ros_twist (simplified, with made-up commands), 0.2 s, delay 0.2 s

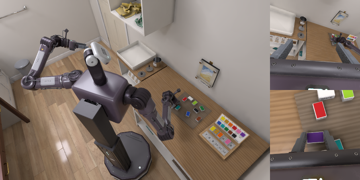R 474 -367 29, 45 -33 -83, -59 -80 0, 44. L 371 368 542, 57 -66 -48, -56 -75 36, 110. Base. Camera -377 -484 1260, 53 34 -78, 41 -90 -11

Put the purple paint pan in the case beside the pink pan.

right_twist: {linear: {x: -0.020, y: -0.034, z: 0.096}, angular: {x: -0.01, y: 0.00, z: -0.17}}
right_gripper: {position: 0.039}
left_twist: {linear: {x: 0.000, y: 0.000, z: 0.000}, angular: {x: 0.00, y: 0.00, z: 0.00}}
left_gripper: {position: 0.110}
cmd_vel: {linear: {x: 0.000, y: 0.000}, angular: {z: 0.00}}
